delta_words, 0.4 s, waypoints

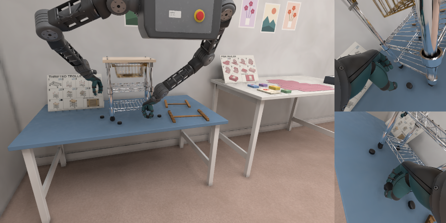R -123 475 1210, 1 100 1, -82 0 58, 22, tips 16 26 124, 24 64 125, 6 64 125, -10 40 64. L -480 334 1282, 3 100 1, -19 2 -98, 43, tips 15 -17 124, 23 -75 125, 6 -75 125, -10 -40 66. Base. Camera 529, 1 34 94, 100 -2 0

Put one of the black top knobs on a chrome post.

R left 29 up 101 near 26 ccw 17 close 15t501515496i499493498m500493498r500500495 L right 3 down 103 near 1 cw 1 tipleft 1 close 1t500499500i500499500m500500500r500500500 B500500500
